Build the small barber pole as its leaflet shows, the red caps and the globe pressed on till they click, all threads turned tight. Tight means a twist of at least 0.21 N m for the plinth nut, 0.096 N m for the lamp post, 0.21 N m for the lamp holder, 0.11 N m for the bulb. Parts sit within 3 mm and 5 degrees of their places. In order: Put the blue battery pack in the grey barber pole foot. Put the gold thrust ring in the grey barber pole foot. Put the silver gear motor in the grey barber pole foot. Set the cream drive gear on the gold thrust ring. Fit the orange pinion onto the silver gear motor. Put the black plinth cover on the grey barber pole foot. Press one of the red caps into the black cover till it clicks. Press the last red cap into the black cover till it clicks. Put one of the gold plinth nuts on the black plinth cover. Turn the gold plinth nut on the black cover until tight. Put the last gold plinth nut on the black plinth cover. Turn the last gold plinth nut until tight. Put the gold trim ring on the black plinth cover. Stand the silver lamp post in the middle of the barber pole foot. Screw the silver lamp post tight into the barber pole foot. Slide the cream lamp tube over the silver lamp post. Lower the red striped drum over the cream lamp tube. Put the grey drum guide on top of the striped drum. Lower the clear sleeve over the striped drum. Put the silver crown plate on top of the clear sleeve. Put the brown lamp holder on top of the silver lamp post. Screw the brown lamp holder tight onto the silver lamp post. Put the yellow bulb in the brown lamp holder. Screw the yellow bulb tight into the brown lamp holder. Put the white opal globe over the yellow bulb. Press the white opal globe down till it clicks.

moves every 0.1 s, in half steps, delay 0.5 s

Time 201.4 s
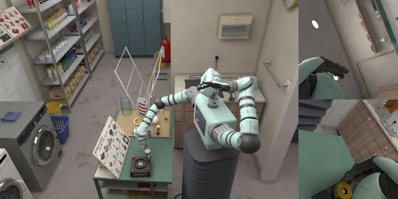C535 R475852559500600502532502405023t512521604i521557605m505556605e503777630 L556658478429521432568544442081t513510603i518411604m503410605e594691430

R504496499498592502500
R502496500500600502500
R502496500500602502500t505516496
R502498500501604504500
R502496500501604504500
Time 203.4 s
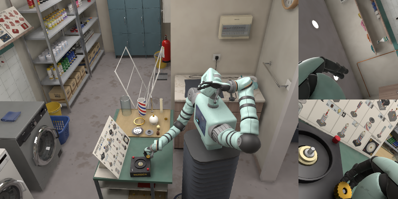C535 R475852559500600500424500565023t513521604i520557605m504556606e539814602 L556658478429521432568544442081t513510603i518411604m503410605e594691430

Ri500501500
hold
Rt501500500m501501499
hold
R500498502500496500500i499500500
R500496502498476500500
R498496500498436500500e465482592
R500498502500404500500
R503498505500392498500
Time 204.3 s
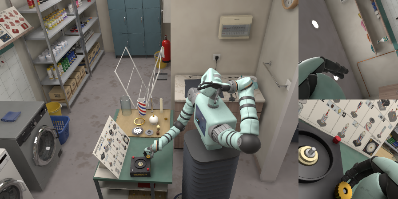C535 R475852559500600501424500565032t512517605i521561606m505561606e539814602 L556658478429521432568544442081t513510603i518411604m503410605e594691430

R501498506500390498500e435420618
R501498504500390498500
R502498502497388497500
R502498500497388495500
R500496500497398497500
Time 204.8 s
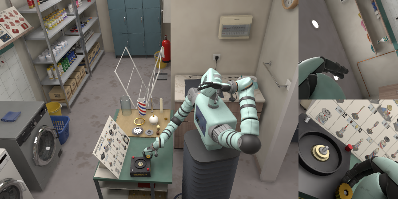C535 R475852558499600501404499528032t513517605i520561606m505562605e533810618 L556658478429521433568545442081t513510603i518411604m503410605e594691430

R498494502498418498500
R498494502498434498500
R500494502499440496500e437410463
R497494503500438498500
R494494501500434500500e501520484
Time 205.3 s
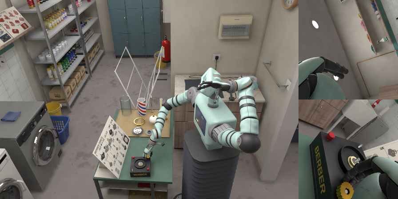C535 R475853559500600502428501430032t513517605i520561606m505562605e516787641 L556658479429521432568544442081t513510603i518411604m503410605e594691430

R500494500500428498500
R502496502500416498500
R504496499498404498500
R503496497498424498500
R502496498500464500500
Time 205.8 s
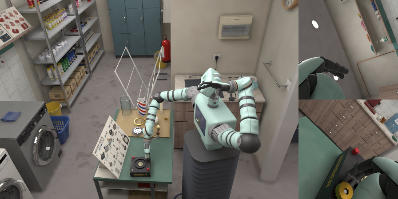C535 R475853559500600501487501401032t513517605i520561606m505561605e501767636 L556658478429521432569544442081t513510603i518411604m503410605e594691430

hold
hold
Rt500501500i500499500
R501498504t500506500i500494500m500496500
hold
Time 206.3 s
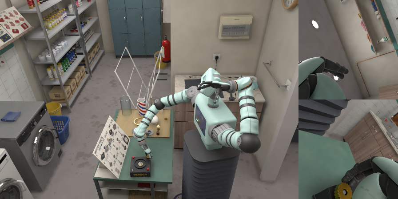C535 R475852559500600499558499419032t513517605i520561606m505561605e501776625 L556658479429521432569544442081t513510603i518411604m503410605e594691430

Ri500494500m500496500
R502498500502504502500t499500500i500499500
R502498500500508502500t500507498i500496498
R500498502500518500500t501514497i499493498m500496499
R500498502500550500500t501519495i499491498m500494498e508492539
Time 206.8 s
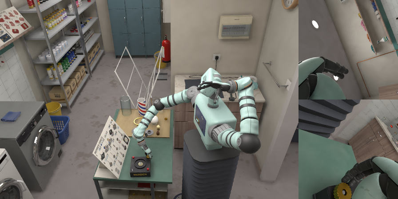C535 R475852559500600500561500421029t513518605i520560606m505561605e501776624 L556658478429521432568544442081t513510603i518411604m503410605e594691430

R502498502500582500500t502517495i499491498
R502496502498586500500t502517495i498490497m499493497
R500498500498576502500e494456530
R500498500500570502500
R504496499498562498500e501484516
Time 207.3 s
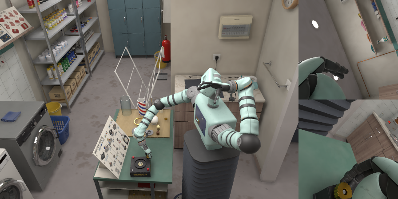C535 R475852559500600501555501417024t513521605i520557605m505558605e501776626 L556658478429521432568544442081t513510603i518411604m503410605e594691430

R503498497498558498500
R502498500500558500500
R502496500500570502500
R502498500500588502500t505517495i499491498m501494498
R500498502501600504500
